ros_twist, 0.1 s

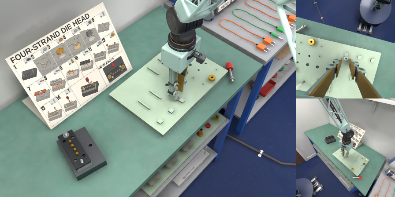R 762 -273 69, 0 0 -100, -12 99 0, 34. Camera 294 377 1041, 42 -44 -79, -72 -69 0

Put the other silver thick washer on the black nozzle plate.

twist: {linear: {x: 0.000, y: 0.001, z: 0.000}, angular: {x: 0.00, y: 0.00, z: 0.00}}
gripper: {position: 0.034}
